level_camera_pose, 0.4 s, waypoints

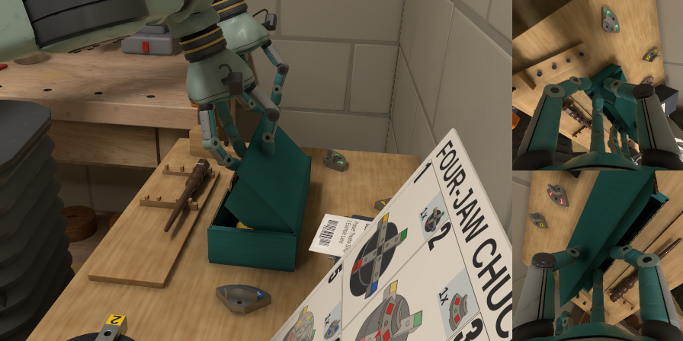R -8 315 723, 37 93 -7, -92 37 15, 41, tips 0 -29 147, 24 15 147, -25 15 147. L 17 295 895, 36 93 -11, 92 -38 -13, 24, tips 0 20 146, 17 -10 147, -17 -10 147. Camera 430, 1 43 90, 100 -2 0
R498579431537593493408537515041t500500500i500500500m500500500 L504574474536593489592462487024t500500500i500500500m500500500

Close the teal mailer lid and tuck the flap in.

R495586431561579490422562513038t500503499i501498501m500497500 L504574474536593489592463487024i500499500
